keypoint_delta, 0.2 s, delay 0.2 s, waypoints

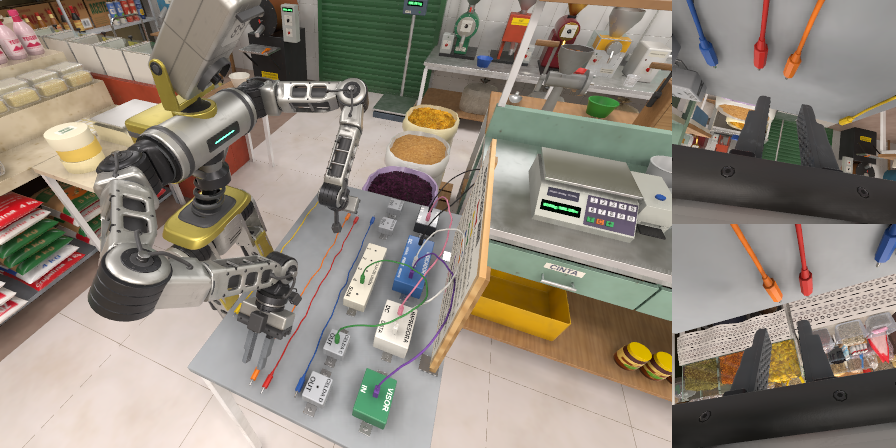R -167 684 289, -26 72 -64, 91 -4 -41, 27. L 49 684 808, 26 72 64, -93 2 36, 27. Base. Camera 747, 1 69 73, 100 -1 0

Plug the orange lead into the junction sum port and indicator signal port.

R498504500498493494499496496 L499505503504492507504494505 B500500500
